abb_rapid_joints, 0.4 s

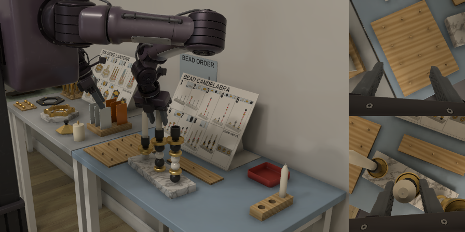R joints 86 46 -111 127 -53 -36 134, 413 -92 215, 40 20 -89, 44 -90 0, 37. L joints 74 85 -105 130 -38 -23 90, 392 247 197, 38 -23 -90, -51 -86 0, 70. Torso joints 919. Base. Camera -393 -1138 709, 60 72 -34, 77 -64 0
T_ROB_R: MoveAbsJ [86.4,46.4,-110.6,127.1,-52.9,-36.0,133.7], vmax, fine, tool0;
T_ROB_R: g_MoveTo 37.1;
T_ROB_L: MoveAbsJ [74.4,84.6,-105.1,129.8,-38.0,-22.7,90.0], vmax, fine, tool0;
T_ROB_L: g_MoveTo 70.1;
Set_torso [918.8];
Set_base [0.0,0.0,0.0];

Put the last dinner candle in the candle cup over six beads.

T_ROB_R: MoveAbsJ [86.6,47.5,-110.6,128.5,-53.3,-36.3,134.0], vmax, fine, tool0;
Set_base [0.0,-0.1,0.0];
